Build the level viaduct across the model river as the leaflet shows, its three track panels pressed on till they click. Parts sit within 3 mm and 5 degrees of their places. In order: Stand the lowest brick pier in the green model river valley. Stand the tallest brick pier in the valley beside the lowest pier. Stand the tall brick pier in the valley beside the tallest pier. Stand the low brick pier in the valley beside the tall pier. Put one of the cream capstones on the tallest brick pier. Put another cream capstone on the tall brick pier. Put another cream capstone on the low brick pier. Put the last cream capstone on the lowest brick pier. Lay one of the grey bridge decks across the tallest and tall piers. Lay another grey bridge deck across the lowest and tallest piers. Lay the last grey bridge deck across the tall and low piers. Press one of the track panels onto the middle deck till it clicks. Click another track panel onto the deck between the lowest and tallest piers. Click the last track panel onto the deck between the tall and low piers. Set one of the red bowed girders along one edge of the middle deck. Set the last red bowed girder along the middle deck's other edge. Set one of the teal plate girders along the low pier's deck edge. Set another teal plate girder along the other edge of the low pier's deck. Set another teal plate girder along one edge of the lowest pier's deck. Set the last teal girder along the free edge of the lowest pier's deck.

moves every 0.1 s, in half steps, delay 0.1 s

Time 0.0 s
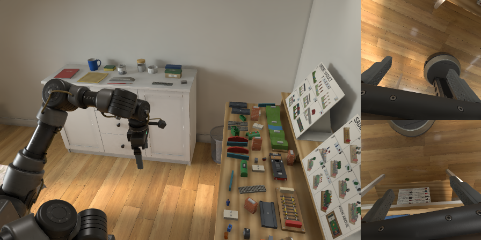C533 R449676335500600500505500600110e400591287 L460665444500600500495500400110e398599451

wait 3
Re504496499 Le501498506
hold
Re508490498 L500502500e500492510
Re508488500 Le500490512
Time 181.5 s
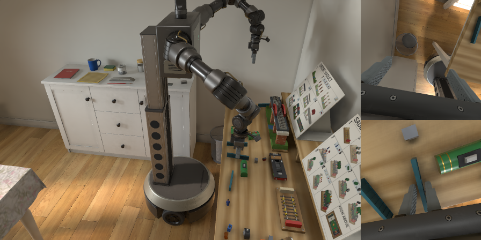C533 R570723509500600500470500405018e545611471 L630665700500600500480500402110e589561732

R500500500
R500500500500500500482
hold
hold
hold
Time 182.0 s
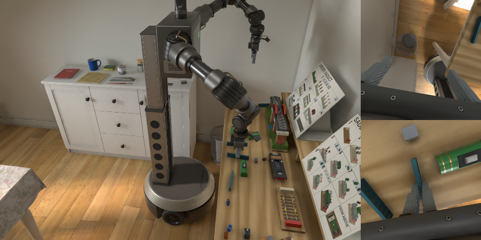C533 R570723509500600500470500405007e545611471 L630665700500600500480500402110e589561732

hold
hold
R500482500
R502462502
R511432506
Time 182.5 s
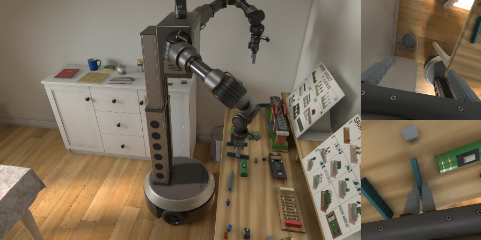C533 R570721509500600500470500405007e545611471 L630665700500600500480500402110e589561732

R524414516500506500500e515444501
R540424526500528500500
R556448535500552502500
R574458544500564502500
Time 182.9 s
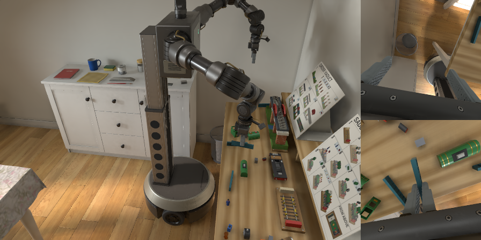C533 R577706513501600500458500409007e547601471 L629665700500600500480500402110e590561732

R588458551500568500500
R593458554498568500500
R589458555498566500500
R589458555500566500500e563478567
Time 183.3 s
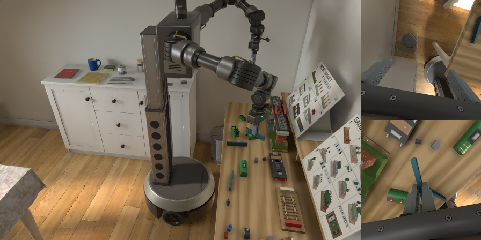C533 R595697523500600500419500441007e560598481 L630665700500600500480500402110e590561732

R591458557500568500500e560480571
R593458554500568498500
R587462553500566498500e551482577 Le500500498
R582468548500564500500e549476578
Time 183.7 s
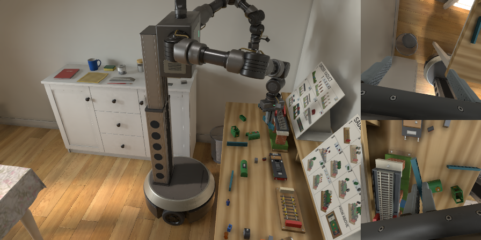C533 R614688535500600500401500487007e573594495 L630665700500600500480500402110e590561732

R568480541500554500500e539490570
R545504527500534498500e526508548
R521524512
R506524501
